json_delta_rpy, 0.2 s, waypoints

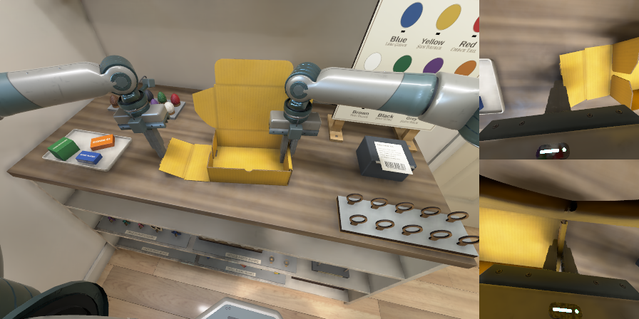R 604 -22 24, 0 0 -100, 16 -99 0, 9. L 527 362 37, 2 -11 -99, 16 -98 11, 0. Base. Head 13 48. Camera 132 20 525, 65 15 -75, 22 -97 0

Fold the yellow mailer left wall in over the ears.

{"right": {"position": {"x": -0.2, "y": 0.9, "z": 0.0}, "grip": 0.06}, "left": {"position": {"x": 3.1, "y": -17.6, "z": 30.6}, "rotation": {"roll": -7.0, "pitch": -1.0, "yaw": 0.1}, "grip": 0.12}}
